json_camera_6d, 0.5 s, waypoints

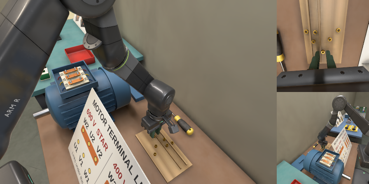R 67 169 673, -1 72 70, -81 40 -42, 18. Base. Camera 629, 1 -71 -70
{"arm": {"position": [0.067, 0.169, 0.673], "rotation": [0.584, 0.571, -0.578, -0.812, 0.402, -0.423], "gripper": 0.018}, "base": [0.000, 0.000, 0.000]}

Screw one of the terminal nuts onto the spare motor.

{"arm": {"position": [0.067, 0.177, 0.680], "rotation": [0.506, 0.607, -0.613, -0.862, 0.351, -0.365], "gripper": 0.018}, "base": [0.000, 0.000, 0.000]}
